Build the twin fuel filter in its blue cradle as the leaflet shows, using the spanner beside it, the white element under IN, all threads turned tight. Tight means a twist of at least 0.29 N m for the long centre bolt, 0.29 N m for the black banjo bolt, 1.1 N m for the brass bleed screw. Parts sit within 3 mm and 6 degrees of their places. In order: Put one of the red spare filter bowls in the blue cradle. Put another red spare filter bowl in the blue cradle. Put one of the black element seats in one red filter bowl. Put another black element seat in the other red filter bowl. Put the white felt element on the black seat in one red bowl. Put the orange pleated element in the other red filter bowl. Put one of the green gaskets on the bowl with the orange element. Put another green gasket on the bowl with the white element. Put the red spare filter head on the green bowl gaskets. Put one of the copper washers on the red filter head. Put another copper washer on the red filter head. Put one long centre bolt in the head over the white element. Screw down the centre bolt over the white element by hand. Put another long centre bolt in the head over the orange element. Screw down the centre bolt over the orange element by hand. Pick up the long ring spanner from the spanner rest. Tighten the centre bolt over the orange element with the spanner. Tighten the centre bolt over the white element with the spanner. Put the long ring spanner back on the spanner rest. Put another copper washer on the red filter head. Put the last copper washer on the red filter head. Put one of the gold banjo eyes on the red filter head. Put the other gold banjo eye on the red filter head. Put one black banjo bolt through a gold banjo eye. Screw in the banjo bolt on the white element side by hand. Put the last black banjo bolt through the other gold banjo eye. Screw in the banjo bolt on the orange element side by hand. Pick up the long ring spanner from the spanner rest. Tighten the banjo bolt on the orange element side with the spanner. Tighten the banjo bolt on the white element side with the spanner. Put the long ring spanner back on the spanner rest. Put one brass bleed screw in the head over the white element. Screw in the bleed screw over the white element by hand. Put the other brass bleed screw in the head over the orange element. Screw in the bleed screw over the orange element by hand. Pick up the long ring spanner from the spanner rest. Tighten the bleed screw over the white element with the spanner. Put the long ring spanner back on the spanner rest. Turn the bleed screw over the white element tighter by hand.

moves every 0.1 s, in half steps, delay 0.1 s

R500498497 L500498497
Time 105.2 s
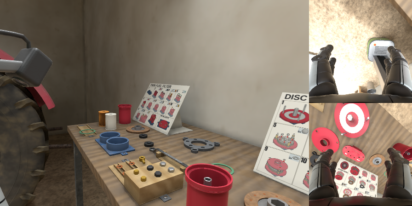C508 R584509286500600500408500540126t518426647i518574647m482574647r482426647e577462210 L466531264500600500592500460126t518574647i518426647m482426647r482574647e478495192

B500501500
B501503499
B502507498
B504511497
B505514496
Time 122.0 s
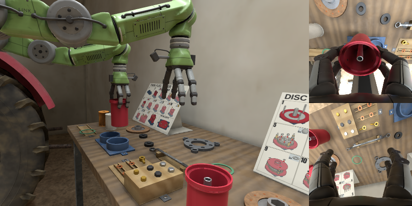C508 R517518386500600501473499596126t518426647i518574647m482574647r482426647e444471364 L458534452499600501554502416064t519540646i518459646m482459646r482539646e383479440

R505520444 L504530402i502547484m502547484r502456486
R500506480 L505536419i502547484m502547484r502456486
L503526453i502547484m502547484r502456486
R497498502499500498500 Li502547484m502547484r502456486
L497498500i502547484m502546484r502456486
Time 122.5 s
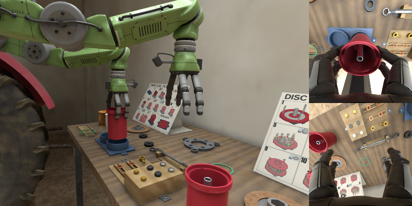C508 R518521379500600500475500597126t518426647i518574647m482574647r482426647e444474362 L459541435498600501554502416064t519540646i518459646m482459646r482539646e383480436

Li502547484m502546484r502456486
Li502547484m502547484r502456486
R497498500 Li502547484m502547484r502456486
R496498501 L497496502i502547484m502547484r502456486
R496496501 Li502547484m502546484r502456486
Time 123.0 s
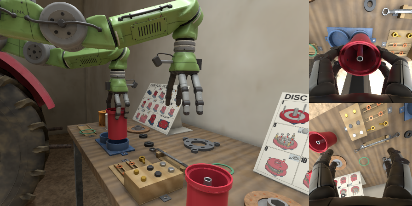C508 R518521379500600500475500597126t518426647i518574647m482574647r482426647e444474362 L459541435499600500554501416064t519540646i518459646m482459646r482539646e383480436

Li502547484m502546484r502456486
L496498501i502547484m502547484r502456486
Li502547484m502547484r502456486
Li502547484m502547484r502456486
L496502501i502547484m502546484r502456486
L496514501500502500500i502547484m502546484r502456486
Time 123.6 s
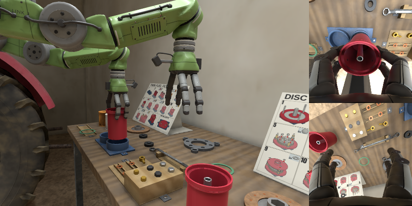C508 R518521379500600500475500597126t518426647i518574647m482574647r482426647e444474362 L459541436499600500554501416064t519540646i518459646m482459646r482539646e383480436

L495522504i502547484m502547484r502456486
L497520502i502547484m502547483r502456486
L497520500i502547484m502547484r502456486
L497528500i502547484m502546484r502456486
L497532500i502547484m502546484r502456486
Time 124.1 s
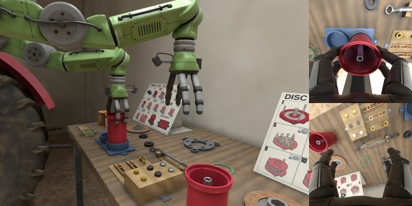C508 R518521379500600500475500597126t518426647i518574647m482574647r482426647e444474362 L459548436498600500554501416064t519540646i518459646m482459646r482539646e383483436

L497526500i502547484m502547483r502456486
L497514500i502547484m502547483r502456486
L497504500i502547484m502547484r502456486
Li502547484m502546484r502456486
Li502547484m502546484r502456486
Li502547484m502547483r502456486
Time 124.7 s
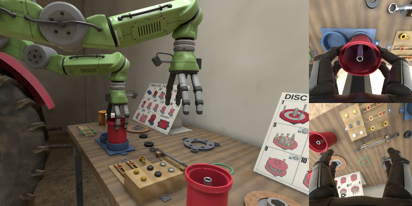C508 R518521379500600500475500597126t518426647i518574647m482574647r482426647e444474362 L459552436498600501554502416064t519540646i518459646m482459646r482539646e383484436

L496502501t499486498i501525495m501525495r501477496
Lt500499500i500500501m500500501r500499500
Lt500501500i500499500m500499500r500501500
Lt500501500i500499500m500499500r500501500
L496502501t500501500i500499500m500499500r500501500
Lt500502500i500499500m500498500r500502500
Lt500508500i500492500m500492500r500510500
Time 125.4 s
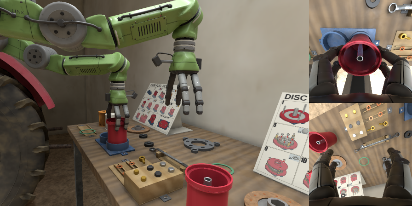C508 R518521379500600500475500597126t518426647i518574647m482574647r482426647e444474362 L459552436498600501554501416071t519543646i518456646m482456647r482542646e383484436

Lt500513501i500487500m500489500r500515501
Lt499512501i500490500m500492500r500511501
Lt499505501i500495500r500505500
hold
Lt500498500i500501500
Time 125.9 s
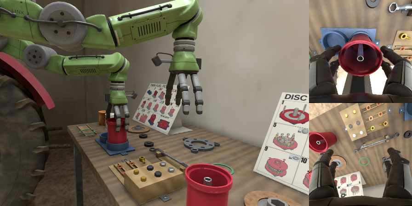C508 R518521379500600500475500597126t518426647i518574647m482574647r482426647e444474362 L459552436498600500554501416094t518556647i518445647m482447647r482554647e383484436

L497488500
Re501498502 L497470500e503496500
L497450500e503488500
L498436501e504482499
L498446501e506480501
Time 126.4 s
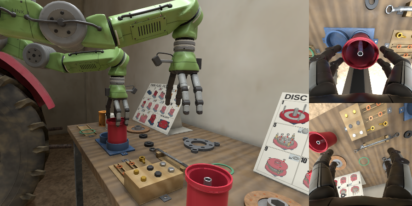C508 R518521379500600500475500597126t518426647i518574647m482574647r482426647e444473362 L459543436499600500554501416092t518554647i518446647m482447647r482554646e382482436

L498472501
hold
hold
hold
R501508474500504500500t500502501i500497501m500497501r500503501
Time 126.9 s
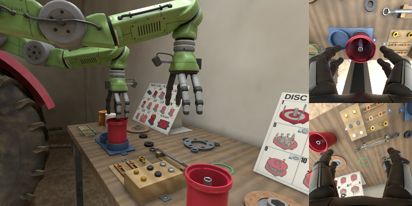C508 R518521379500600500475500597126t518426647i518574647m482574647r482426647e444473362 L459540436498600500554501416092t518554647i518446647m482447647r482554646e383481437

R505518446500506500500t500508503i500488504m500488504r500512504
R507524432500508500500t500505500i500496500m500496500r500504500
R510524433499508498500t500507502i500489503m500489503r500511503
R510524433499508498500t500497498i500504498m500504498r500496498
R509522436500506500500t500501499i500500498m500500498r500500498
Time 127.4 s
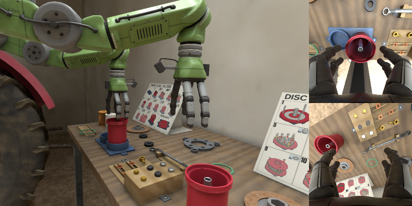C508 R520527363500600500482500598115t518433649i518564649m482564649r482436649e444476357 L459540436498600500554501416092t518554647i518446647m482447647r482554646e383481437

R508522434500506500500
R508522434499508498500t500504499
R508524434499508498500t500505499i500497499m500497499r500503499
R508524437499508498500i500496500m500496500r500504500
R509522436499508498500t500503500i500495500m500495500r500505500
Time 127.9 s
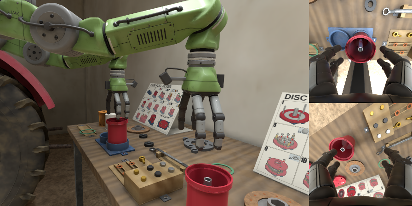C508 R523534346500600501488499599110t518437646i518563647m482563647r482437647e447479351 L459540436498600500554501416092t518554647i518446647m482447647r482554646e383481437

R508522434497508500500t500503500i500495500m500495500r500505500
R509522436499508498500i500495500m500495500r500505500
R507520440499506498500t500502500
R502512463500504500500t500502500
R498504487t500500501i500497500m500497500r500503500
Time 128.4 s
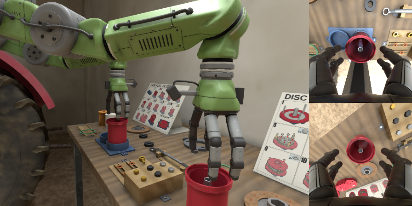C508 R526540330499600501494499600101t518441647i518558647m482558647r482442647e450480346 L459540436498600500554501416092t518554647i518446647m482447647r482554646e383481437

R497498500t500507501i500487501m500487501r500513501
Rt500501500i500498500m500498500r500502500
Rt500501499i500502500m500502500r500498500
hold
R496508505
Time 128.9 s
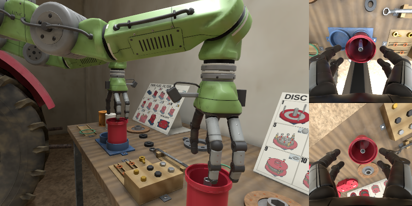C508 R526540330500600500494500600096t518443647i518555647m482555647r482445647e450480346 L459540436498600500554501416092t518554647i518446647m482447647r482554646e383481437

R494524512499500498500
R492538513
R494544509
R495542504
R497538500
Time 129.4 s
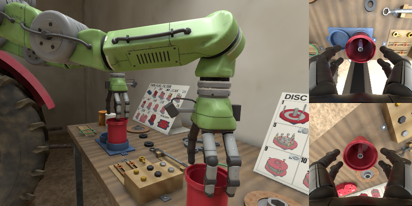C508 R525549332500600500494500600097t518443646i518556647m482556647r482444647e449484347 L459540436498600500554501416092t518554647i518446647m482447647r482554646e383481437

R497526500
R497512500
hold
hold
Rt500506500i500496500m500496500r500504500
hold
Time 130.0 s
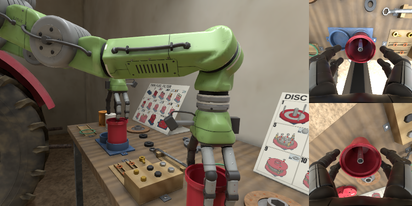C508 R525553332500600500494500600097t518443646i518556647m482556647r482444647e449486347 L459540436498600500554501416092t518554647i518446647m482447647r482554646e383481437

Ri500496500m500496500r500504500
Rt500502500i500496500m500496500r500504500
Rt500501500i500496500m500496500r500504500
Rt500502500i500496500m500496500r500504500
Rt500503500i500495500m500495500r500505500
Rt500503500i500495500m500495500r500505500
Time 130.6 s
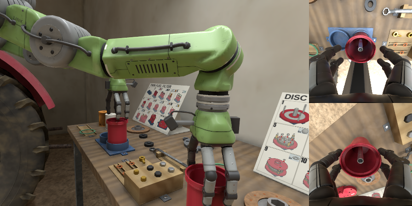C508 R525553332500600500494500600082t518450646i518549647m482549647r482451647e449486347 L459540436498600500554501416092t518554647i518446647m482447647r482554646e383481437

Rt500503500i500495500m500495500r500505500
Rt500503500i500495500m500495500r500505500
Rt500503500i500495500m500495500r500505500
Rt500503500i500495500m500495500r500505500
Rt500499500i500499500m500500499r500499500
Rt500511500i500483498m500483498r500517498
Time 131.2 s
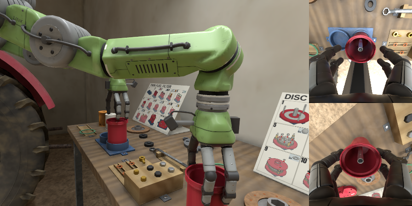C508 R525553332500600500494500600073t518453646i518542647m482543646r482456647e449486347 L459540436498600500554501416092t518554647i518446647m482447647r482554646e383481437

Rt500524497i500466492m500466492r500535492
Rt500534493i500454484m500453485r500548484
R497488500r500546485
R497474500i500454484m500453484
R498456501
R497444502t499528494m500454485
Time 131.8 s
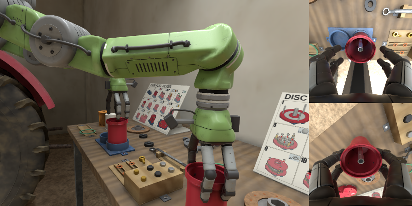C508 R525550332500600500494500600065t519459646i518540646m482541646r482460646e449484347 L459540436498600500554501416092t518554647i518446647m482447647r482554646e383481437

R498448501
R498470501
hold
hold
R497496500
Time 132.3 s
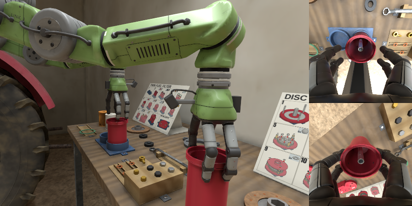C508 R525543332500600500494500600065t519459646i518540646m482541646r482460646e449482347 L459540436498600500554501416092t518554647i518446647m482447647r482554646e383481437

hold
hold
Re504514499 Le503498500
R496474501 L497496520
R498430501 L499488558500498500500
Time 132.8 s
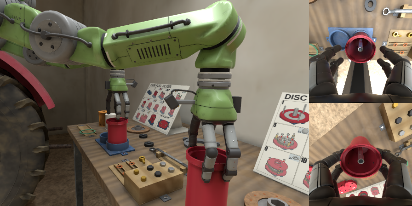C508 R525542332500600500494500600065t519459646i518540646m482541646r482460646e449484347 L459540437498600501554501416092t518554647i518446647m482447647r482554646e383481437

R492400513500502500500 L501480592500496500500
R473406540500506500500 L499480606500496500500
R455432566500510500500 L499480606
R443460585500514500500 L498480604502496499500
R438480594500516503500 L499478603
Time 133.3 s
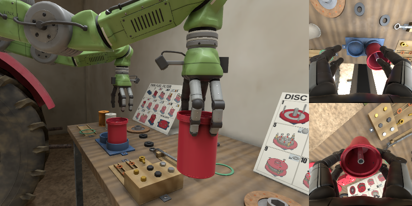C508 R518523344502600500501500600065t519459646i518540646m482541646r482460646e442479351 L460535463498600500556501417092t518554647i518446647m482447647r482554646e386478444

R436488595500516503500 L502478603502496499500
R437490597501514502500 L502478603
R436490598503514500500 L499480603502498499500
R435490596501516502500 L499480603502496499500
R435488596501516502500 L501478602
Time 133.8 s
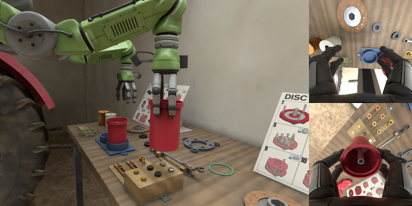C508 R502521369501600499515501599065t519459646i518540646m482541646r482460646e428481357 L461530490498600499559500419092t518554647i518446647m482447647r482554646e393474455

R436488598501516502500 L501478602502496499500
R436488598503516500500 L501478602
R435490596503516500500 L502478603502496499500
R435490596501514502500 L502478603
R435488596501514502500e494494512 L501478602503498498500
